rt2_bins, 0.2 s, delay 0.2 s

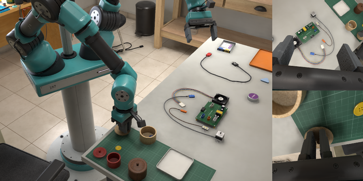R 623 -27 829, 0 0 -100, 31 -95 0, 12. L 593 358 1107, 70 -30 -65, -41 -91 -1, 94. Camera 1336 -431 1642, -67 43 -61, 54 84 1

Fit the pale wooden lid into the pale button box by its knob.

0 128 128 128 128 128 128 254 128 128 128 128 128 128 0
